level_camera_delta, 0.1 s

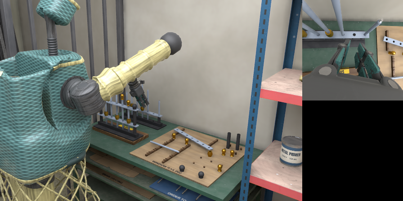R -46 736 2036, 39 88 27, 55 1 -83, 24. Base. Camera 915, 0 33 94, 100 0 0

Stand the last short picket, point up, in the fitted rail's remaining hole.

R511507468492512513506 B500500500
